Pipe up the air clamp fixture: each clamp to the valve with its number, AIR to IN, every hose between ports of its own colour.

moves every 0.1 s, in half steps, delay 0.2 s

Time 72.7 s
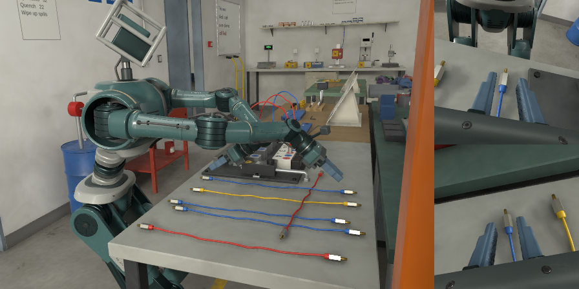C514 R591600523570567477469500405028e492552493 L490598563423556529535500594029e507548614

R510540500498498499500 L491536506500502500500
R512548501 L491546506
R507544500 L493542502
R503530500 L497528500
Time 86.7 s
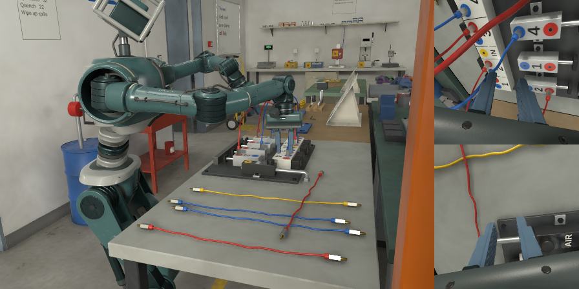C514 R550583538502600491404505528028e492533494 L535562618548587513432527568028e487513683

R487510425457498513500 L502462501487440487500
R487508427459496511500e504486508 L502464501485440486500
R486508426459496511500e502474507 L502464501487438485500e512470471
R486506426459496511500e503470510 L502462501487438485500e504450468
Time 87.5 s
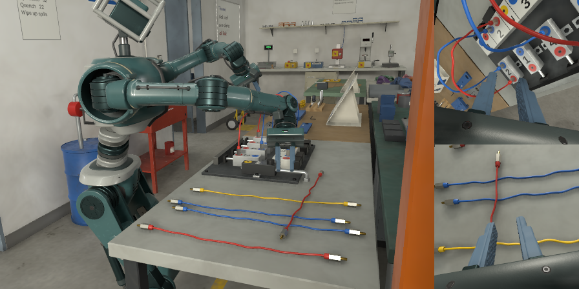C514 R544587506488575435402502520028e493526497 L535546619542583536415550484028e491499671

R494504468481498505500 L513480493487442480500e497458458
R496502482488498503500 L519486489488442476500e507476458
R499502492 L525494487489442474500e516490457
R500500497 L528498483491444473500
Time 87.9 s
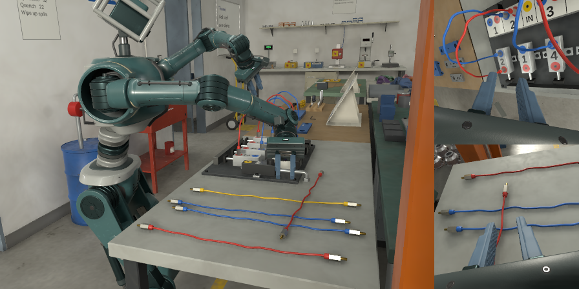C514 R542588495485558420402500519028e494526499 L537540618535582545437556446028e490488662

L528502483491444473500e513490450
L528500483489444471500e507484445
R500500500 L529498482490444470500e509490449
L529500482490444470500e515502451
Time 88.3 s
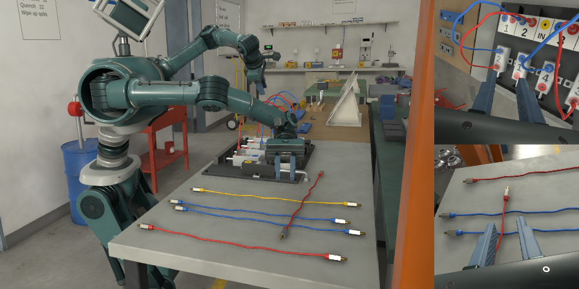C514 R542588494485556418402500518028e494527499 L543539615530579553478560423028e494486652

L529502482490446470500
L528500483491446468500
L528500483491446466500
L529500482492448464500
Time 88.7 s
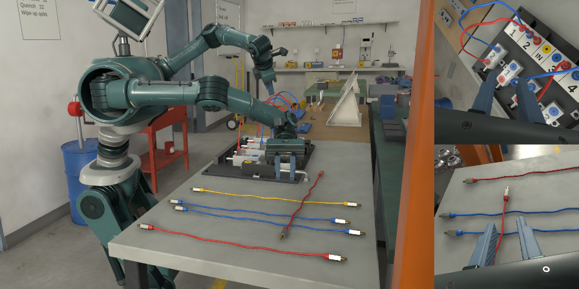C514 R542588494485556418402500518028e494527499 L549539611525578558524553419028e496485642

L529500482492448464500
L529500482491448466500
L529500482491448466500
L529502482494448465500
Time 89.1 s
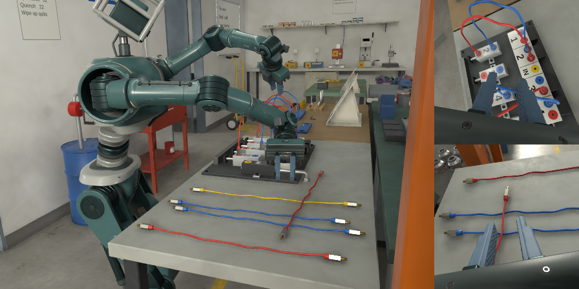C514 R542588494485556418402500518028e494527499 L555539607521575562565537434028e499488632

L526502482494450465500
L524500485493456470500
L519500489494468478500
L512500494497480485500
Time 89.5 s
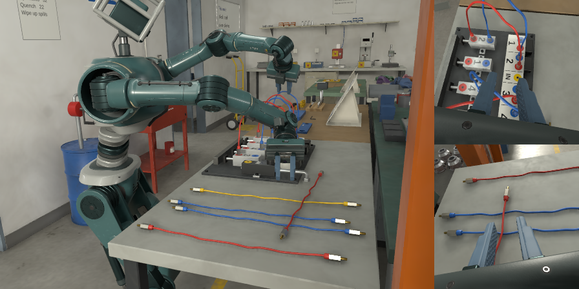C514 R542588494485556418402500518028e494527499 L561539603516574565592513463028e501493621

L505500496499490492500
hold
hold
hold
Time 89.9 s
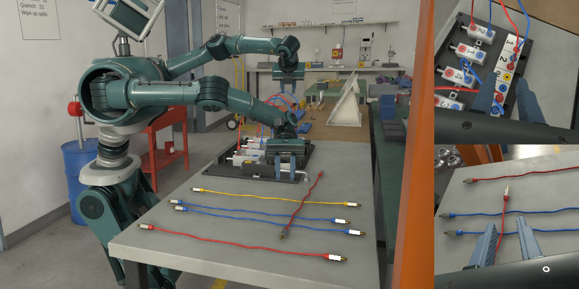C514 R542588494485556418402500518028e494527499 L564539601514574565598500479028e501497616

B503501495
B510503482
B519506464
B528508449
B533509440
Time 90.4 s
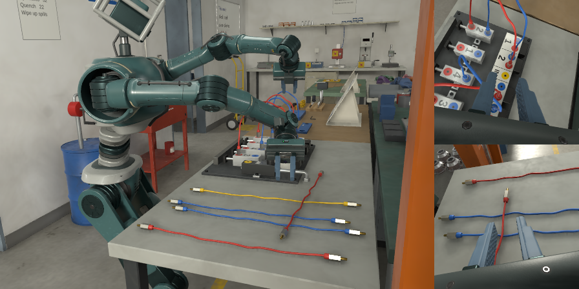C514 R542588492484556419402500520028e494527498 L566538599515574565597500477028e504497615

B532508441
B527507450
B519505465
B509503483
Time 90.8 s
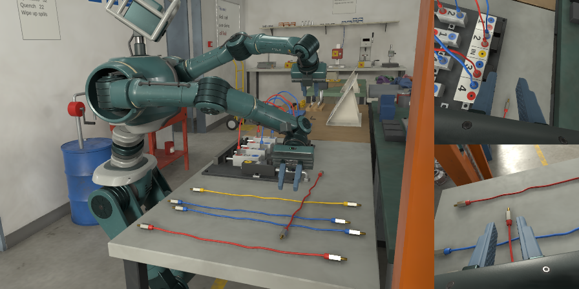C514 R540588473470556423407500536028e493527487 L581539575526574562592500462028e522497601

hold
hold
hold
hold
